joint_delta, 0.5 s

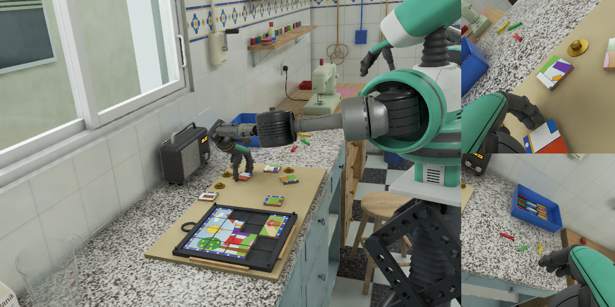R joints 92 99 -44 144 -80 91 -134, 296 -280 332, 0 -1 -100, 100 0 0, 96, tips 15 -12 123, 21 106 124, 4 106 125, -13 107 122, -28 104 102. L joints 85 29 -99 50 129 -61 -75, 600 143 28, 0 0 -100, -15 99 0, 63, tips 15 -8 124, 24 -86 126, 7 -86 126, -9 -40 65, -21 -39 59. Torso joints 317. Base. Camera -341 1153 638, 66 -67 -36, -73 -68 -8

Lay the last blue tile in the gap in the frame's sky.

R500498500500499501501500 L496499502496500501496486t500493500i499506500m499506500l500500500 B500500500
